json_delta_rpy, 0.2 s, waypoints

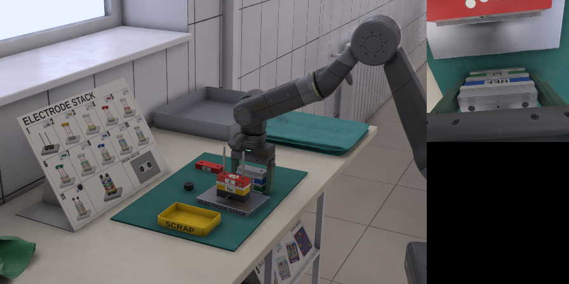R 582 -174 20, 0 0 -100, 91 -41 0, 94. Camera 446 1399 739, 14 -92 -35, -99 -15 0

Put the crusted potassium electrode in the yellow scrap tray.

{"arm": {"position": {"x": 0.7, "y": -0.1, "z": 27.9}, "rotation": {"roll": -0.1, "pitch": -0.1, "yaw": 0.0}}}
